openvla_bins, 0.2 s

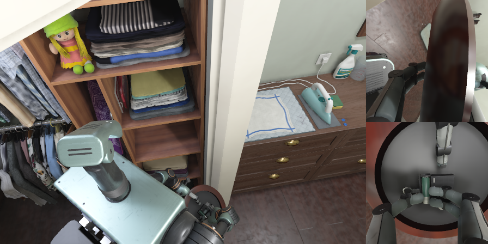R 116 512 1344, -45 31 84, 60 -60 54, 8, tips 0 -14 129, 12 11 131, -12 11 130. L 76 455 1375, 70 69 19, 51 -29 -81, 9, tips 0 18 146, 12 -7 146, -12 -8 146. Camera 2131, -6 -62 -79

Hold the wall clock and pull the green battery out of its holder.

128 128 128 128 128 128 0 128 129 128 128 127 128 128 127 128 128 128 128 128 128 128 0 128 128 128 128 128 128 128 128 128
